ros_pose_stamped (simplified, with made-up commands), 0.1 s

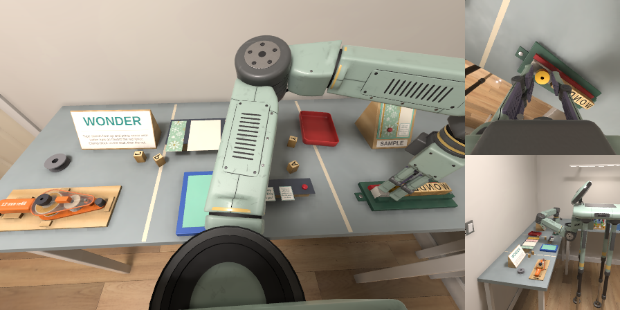R 428 -414 64, 0 0 -100, 58 -81 0, 34. Base. Head -3 52. Camera 231 -4 460, 62 -3 -79, -5 -100 0
pose: {position: {x: 0.4280, y: -0.4143, z: 0.0636}, orientation: {x: -0.952, y: -0.305, z: -0.001, w: 0.000}}
gripper: {position: 0.0335}
base: {forward: 0.0000, left: 0.0000, turn_left: 0.000}
head: {pan: -0.053, tilt: 0.907}

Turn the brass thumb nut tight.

pose: {position: {x: 0.4282, y: -0.4145, z: 0.0634}, orientation: {x: -0.848, y: -0.530, z: -0.001, w: 0.000}}
head: {pan: -0.055, tilt: 0.905}
